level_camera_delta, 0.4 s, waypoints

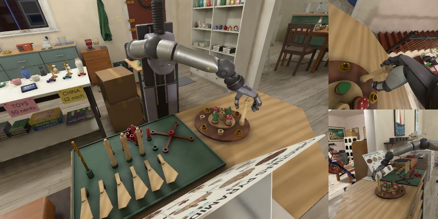R 319 372 560, 7 100 2, 97 -6 -24, 46, tips 13 10 104, 18 68 105, 3 68 105, -11 69 102. Base. Camera 485, -4 54 84, 100 7 0

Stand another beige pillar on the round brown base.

R493450498500500500499t500500500i500501500m500500500r500500500 B500500500
